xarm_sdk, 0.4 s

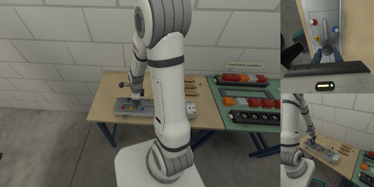R 432 32 101, 0 0 -100, 94 -33 0, 39. Base. Head -15 52. Camera -4 130 747, 60 -17 -78, -27 -96 0
arm.set_servo_cartesian([431.7, 32.3, 100.7, -179.9, -0.1, 70.5])
arm.set_gripper_position(301)
base.move(0.0, 0.0, 0.0)
head.move(-15.4, 51.6)

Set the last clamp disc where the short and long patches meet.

arm.set_servo_cartesian([431.2, 31.5, 91.3, -179.9, 0.0, 70.5])
arm.set_gripper_position(228)
base.move(0.1, 0.0, 0.0)
head.move(-15.3, 51.6)
